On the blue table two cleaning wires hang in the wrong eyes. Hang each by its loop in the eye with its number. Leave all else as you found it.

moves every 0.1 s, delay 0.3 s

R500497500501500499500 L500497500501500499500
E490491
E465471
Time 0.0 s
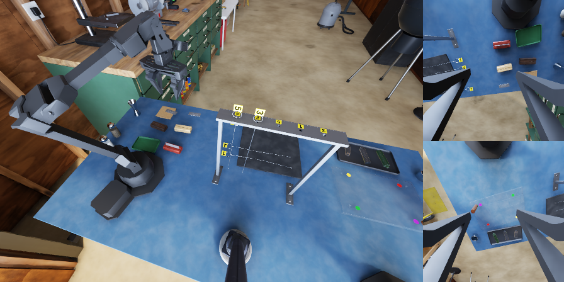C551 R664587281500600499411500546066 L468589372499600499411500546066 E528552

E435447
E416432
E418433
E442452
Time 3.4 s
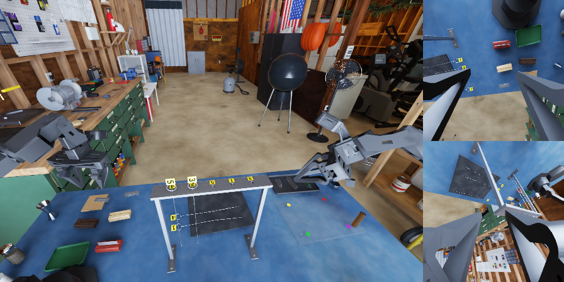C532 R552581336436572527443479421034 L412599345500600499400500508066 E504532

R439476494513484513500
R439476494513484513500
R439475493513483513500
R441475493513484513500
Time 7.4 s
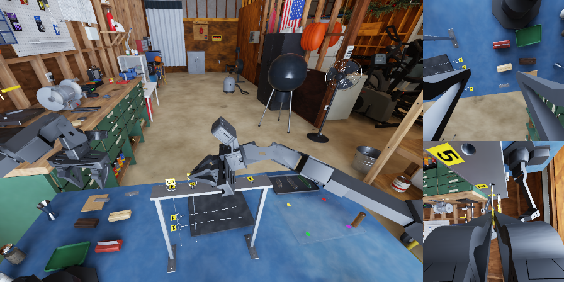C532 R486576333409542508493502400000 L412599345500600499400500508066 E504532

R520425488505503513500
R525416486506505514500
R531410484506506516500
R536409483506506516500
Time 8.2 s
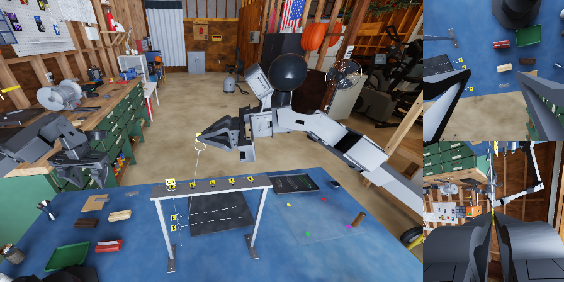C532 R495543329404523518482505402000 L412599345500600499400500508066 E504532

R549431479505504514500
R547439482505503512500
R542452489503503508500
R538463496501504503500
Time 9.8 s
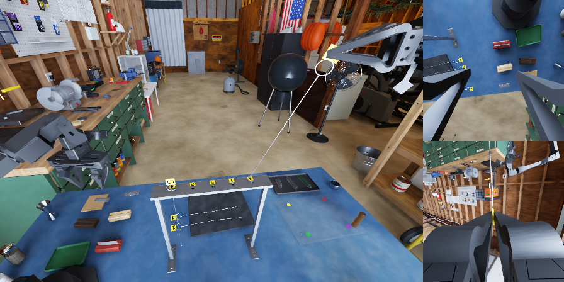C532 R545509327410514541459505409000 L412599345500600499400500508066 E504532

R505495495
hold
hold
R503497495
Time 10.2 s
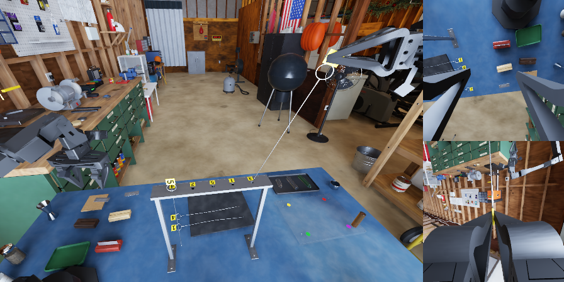C532 R545510327411516542458505409000 L412599345500600499400500508066 E504532

R502501495
R502504495
R503506495502499501500
R504507495
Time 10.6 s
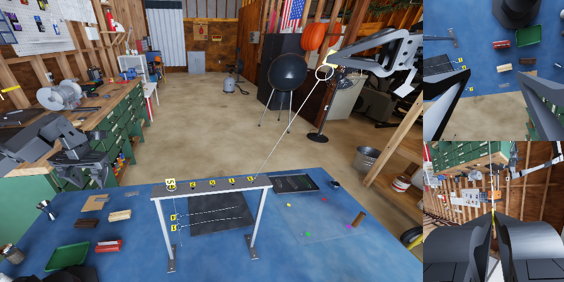C532 R545512327411516542458505410000 L412599345500600499400500508066 E504532

R504507495
hold
hold
hold
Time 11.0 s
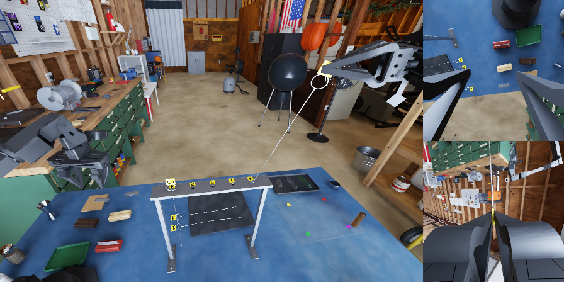C532 R544515327411516542458506409000 L412599345500600499400500508066 E504532

hold
R498501500500500500500
R492509505499500498500
R484519509498499495500
R477528513496497493500
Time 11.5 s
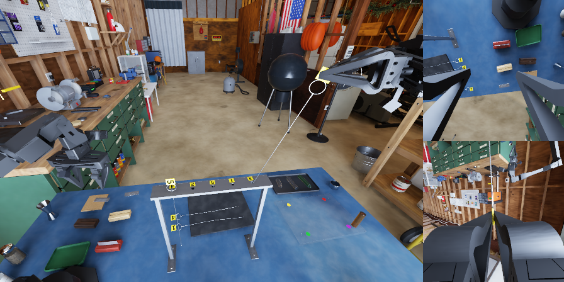C532 R544517327411516542458506409000 L412599345500600499400500508066 E504532

R474536515496495492500
R473544516495493491500
R476549516495491491500
R479552514496489491500
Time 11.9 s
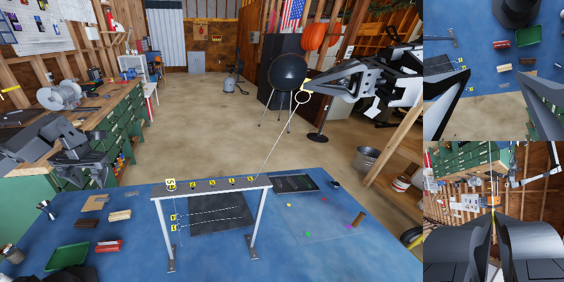C532 R538524331411524539461506408000 L412599345500600499400500508066 E504532

R482554510496488492500
R485556507495487493500
R488558505495486494500
R492558504495487496500
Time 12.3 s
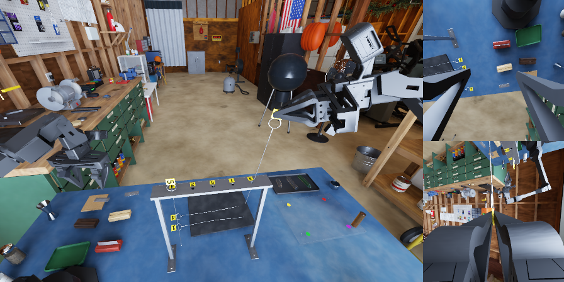C532 R530542336411536527473506404000 L412599345500600499400500508066 E504532

R495558503496488497500
R497555501497490499500
R499545499498493500500
R501534497499496501500
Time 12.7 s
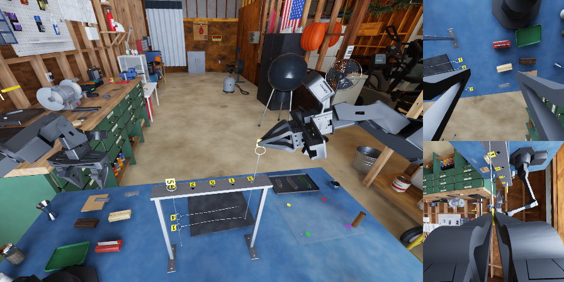C532 R527562337411544512489503401000 L412599345500600499400500508066 E504532

R502520496499498502500
R503508495
R504499495501500503500
R504494496
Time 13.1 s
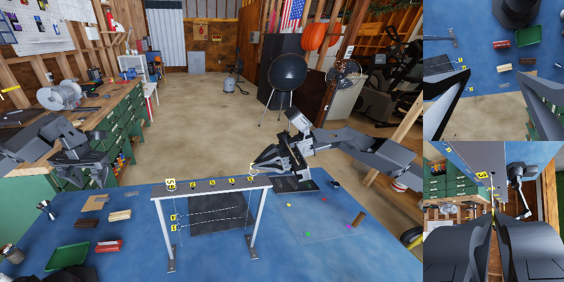C532 R526579338411546504496501400000 L412599345500600499400500508066 E504532

hold
hold
hold
R503490497502500504500
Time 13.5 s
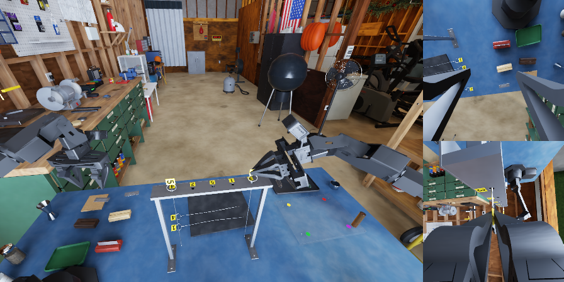C532 R526580337411546503496501400000 L412599345500600499400500508066 E504532

R504490496502500505500
R504490497
R504490497502501504518
hold
hold
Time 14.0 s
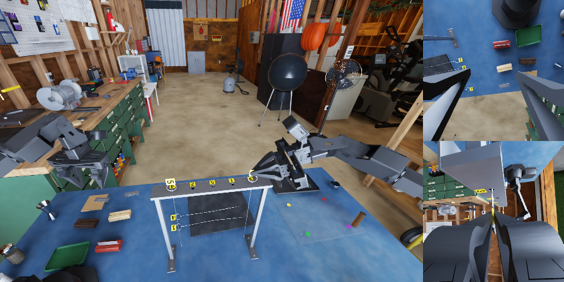C532 R526581337411545503497501400000 L412599345500600499400500508066 E504532

hold
R504488497
R510483496
R519476495502500503540
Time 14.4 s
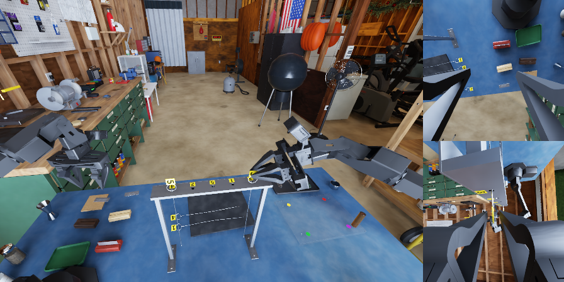C532 R526581337410544504496501400019 L412599345500600499400500508066 E504532

R532464495502500503540
R542454495502500503540
R544450495502500503533
R539454494
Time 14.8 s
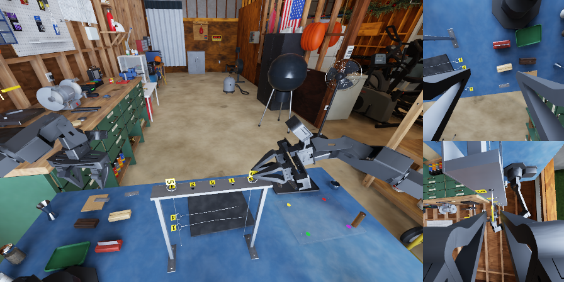C532 R530578337410544503496501400033 L412599345500600499400500508066 E504532

R526466494503500502500
R514476494
hold
hold
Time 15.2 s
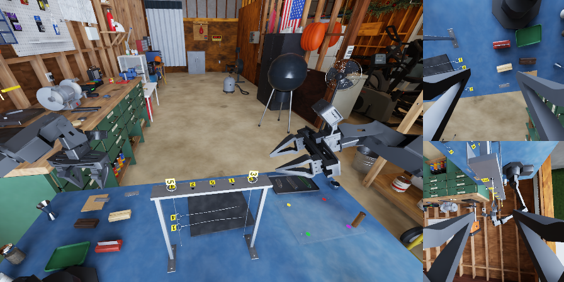C532 R542569337410544504496500400064 L412599345500600499400500508066 E504532

L504494498504503497468
L509491496507506495500
L517487493510510492500
L522485491513512490500
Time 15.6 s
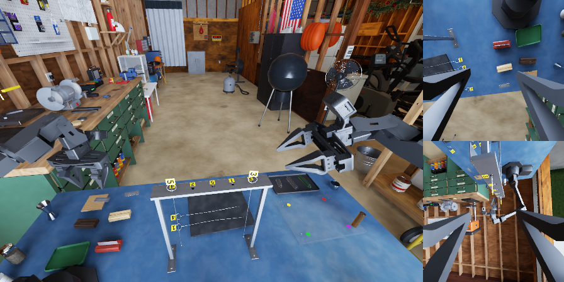C532 R543567336410544504496501400066 L412599345500600499400500508066 E504532

L525484490514514489500
L526484490515515489500
L527484490515515489500
L527483490515515488500
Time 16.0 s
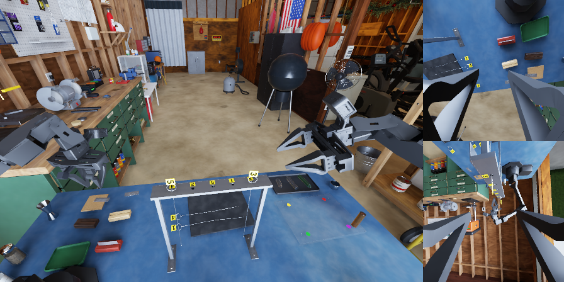C532 R543567336410544504496501400066 L418596344509599510402507520034 E504532

L527482490515515488500
L527482490515515488500
L527482490515515488500
L527482490515516488500
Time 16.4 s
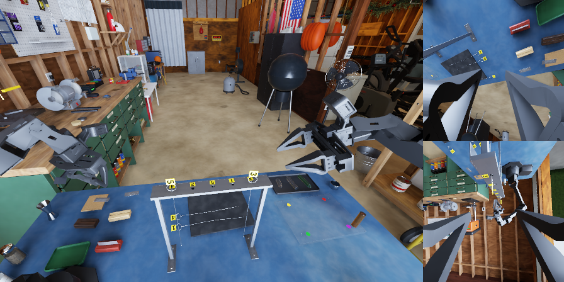C532 R543567336410544504496501400066 L425592341521595521407513535034 E504532

L526482491515515488500
L526481491515515488500
L526481491515515488500
L526481490515515488500
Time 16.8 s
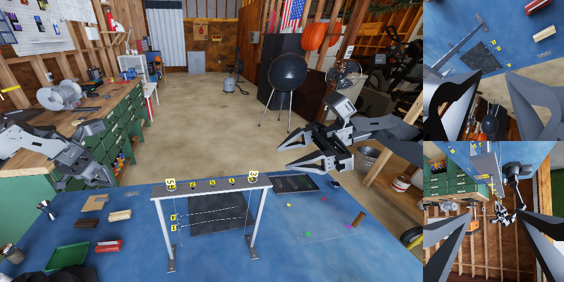C532 R543567336410544504496501400066 L434587338537588531417517552034 E504532

L526481490515515488500
L526480490515514488500
L525480490515514488500
L525480489515514488500
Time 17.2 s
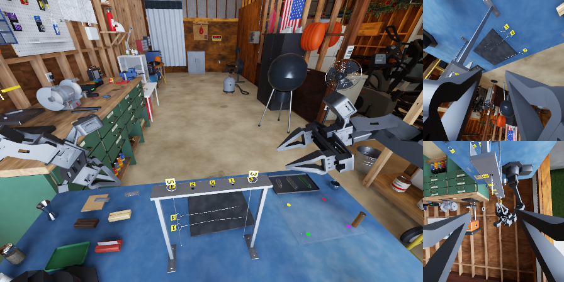C532 R543567336410544504496501400066 L442582335553577536429517568034 E504532

L525480489515515488500
L526479489515515488500
L525480489514514488500
L525481489514514488500
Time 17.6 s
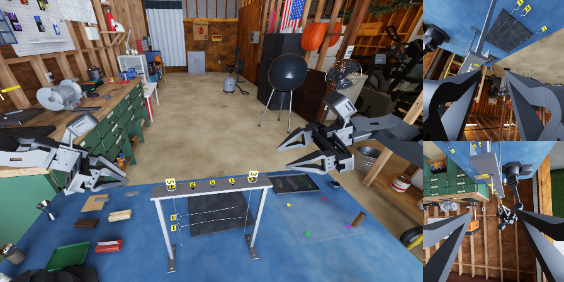C532 R543567336410544504496501400066 L451577332567564537443513581034 E504532

L522483490512512489500
L519485491510510491500
L514489493507508493500
L511492495505506495500
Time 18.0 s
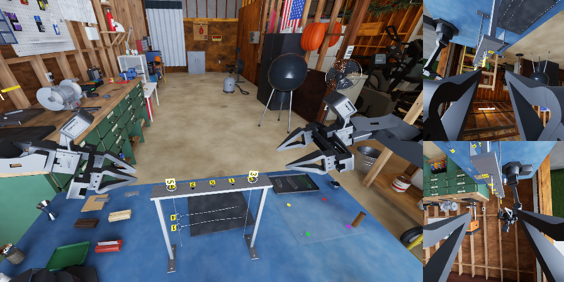C532 R543567336410544504496501400066 L460571329581548534460504591034 E504532

hold
L505497499
L503498500501501498500
hold
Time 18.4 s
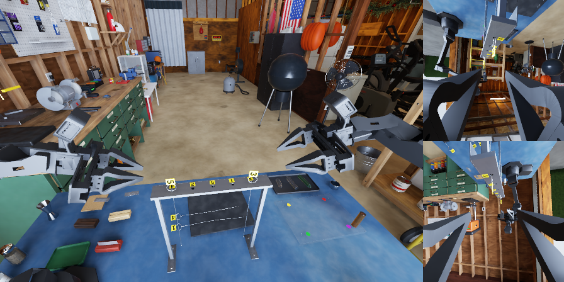C532 R543567336410544504496501400066 L464569327586541531467500594034 E504532

hold
hold
L507505503499499500492
L513512506499499501500
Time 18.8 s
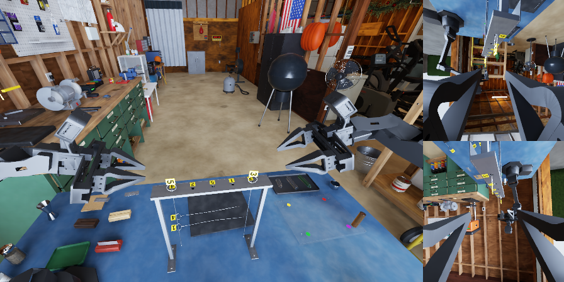C532 R543567336410544504496501400066 L465568327587540530468499595034 E504532

L520518508499499502500
L522520508499500502500
L523520508499500502500
L523519508
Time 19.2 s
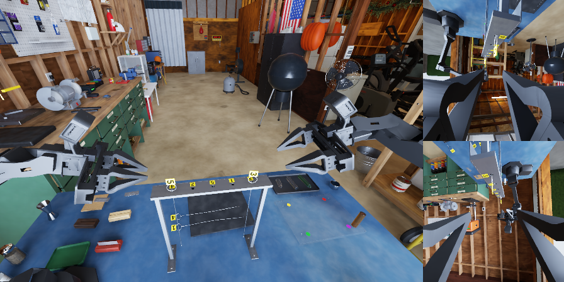C532 R543567336410544504496501400066 L467571328586541530467500594026 E504532

L522515507
L519512505500500500494
L514507504
L510504502
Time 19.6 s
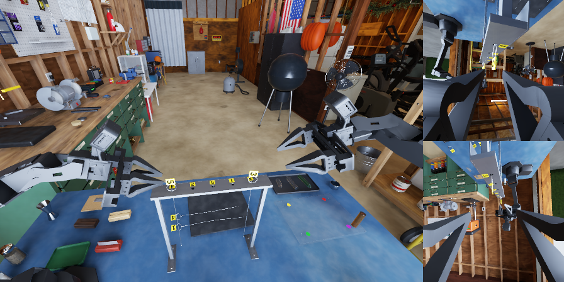C532 R543567336410544504496501400066 L475579331585544530467500594026 E504532

hold
hold
hold
L501497500500500499480
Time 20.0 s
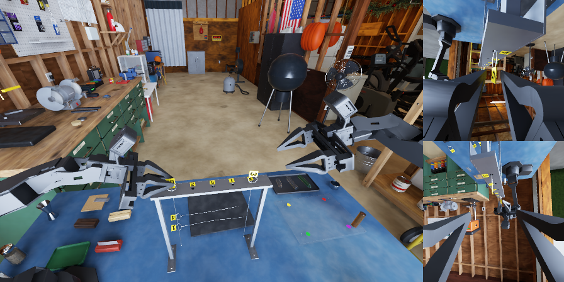C532 R543567336410544504496501400066 L479581332584545530467500594020 E504532

hold
hold
hold
hold
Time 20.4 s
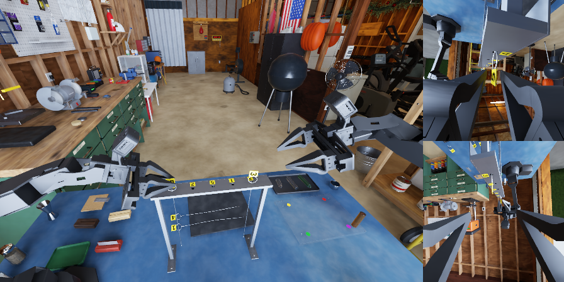C532 R543567336410544504496501400066 L479582332584545530467500594006 E504532

hold
hold
hold
hold
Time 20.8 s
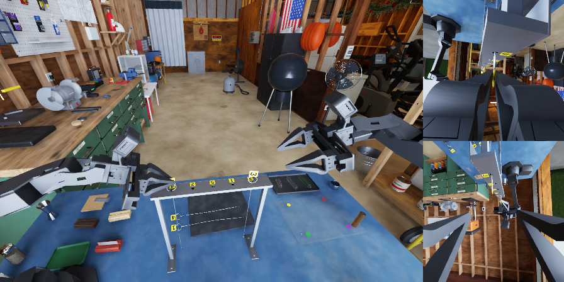C532 R543566336410544504496501400066 L479582332584545530467500594001 E504532

hold
hold
hold
hold
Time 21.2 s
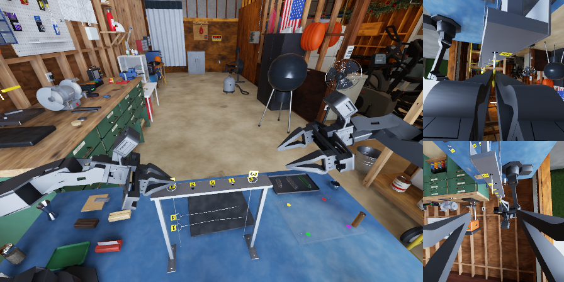C532 R543566336410544504496501400066 L479582332584545530467500594001 E504532

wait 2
L500483500501500498500
L500468501
L498448502501499497500
L497433502
L495426502502499496500
L493424501502499495500
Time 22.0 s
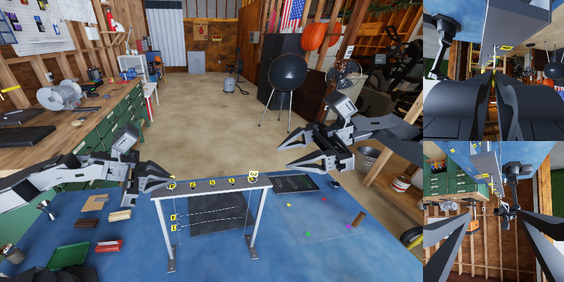C532 R543566336410544504496501400066 L479573332584545530467501594001 E504532

L491424500503499494500
L488424498503499493500
L484425496503499492500
L480426494504499491500
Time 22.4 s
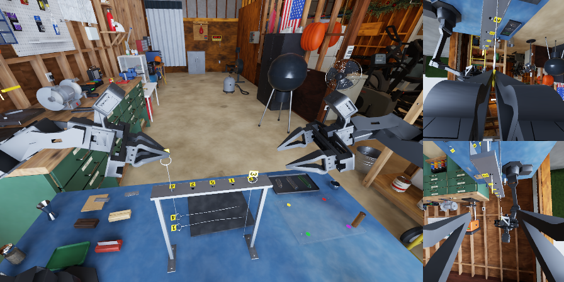C532 R543566336410544504496501400066 L478551333586541531466500594001 E504532

L476429492504499490500
L473432490504499489500
L470438488504500489500
L471445488504500489500
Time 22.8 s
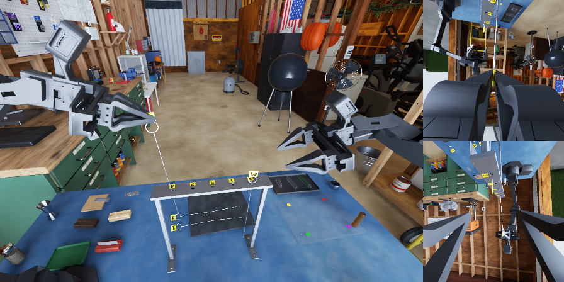C532 R543566336410544504496501400066 L473532331588534532466500594001 E504532

L480454490504500491500
L494462493503500492500
L513471497503500492500
L529478499503500492500
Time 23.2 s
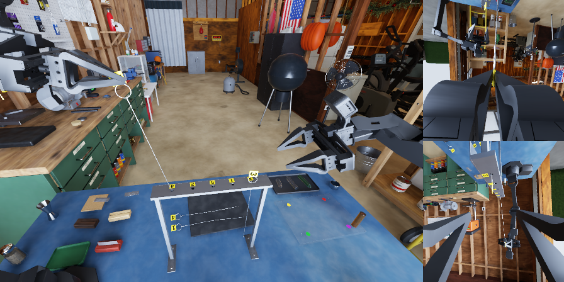C532 R543566336410544504496501400066 L465515328591523534465500594001 E504532

L539485502503500492500
L542491503502500492500
L533496503
L521500502
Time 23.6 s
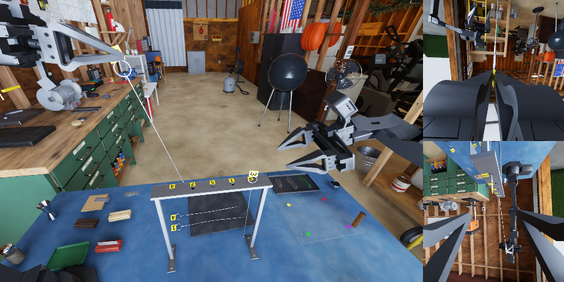C532 R543566336410544504496501400066 L475509328593516534465500594001 E504532

L507501500
L500502498501500497500
L493497496
hold
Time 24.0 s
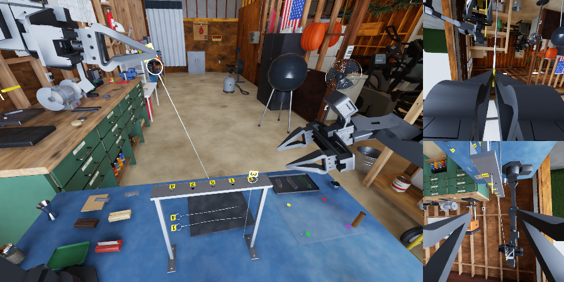C532 R543566336410544504496501400066 L483510329593513534465501594001 E504532

L490492496
hold
hold
hold
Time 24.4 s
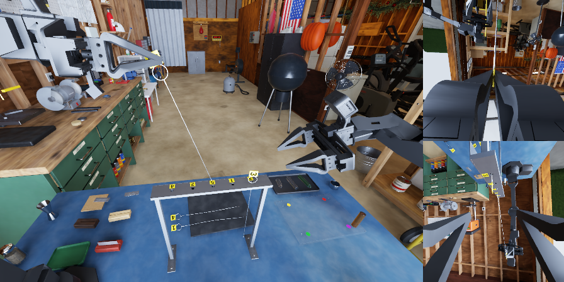C532 R543566336410544504496501400066 L483511329593512534465501594001 E504532

L494496496
L496500494
L496503494
L495505494
L494505496
